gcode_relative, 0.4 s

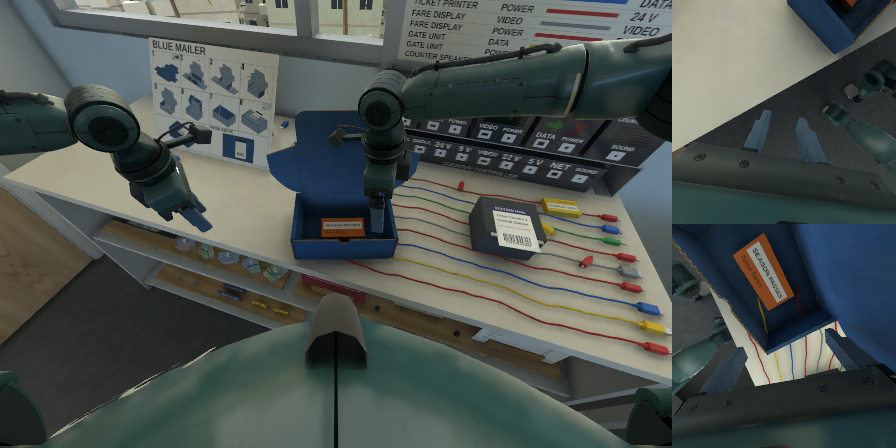R 479 -92 878, 3 -12 -99, 96 -25 6, 109. L 432 249 891, 13 -13 -98, -87 -49 -5, 36. Base. Head 0 50. Camera 106 0 1257, 64 0 -77, 0 -100 0

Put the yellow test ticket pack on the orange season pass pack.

T1 G91 G1 X2.7 Y-114.6 Z2.3 A5.5 B-5.0 C-20.8 S109.0
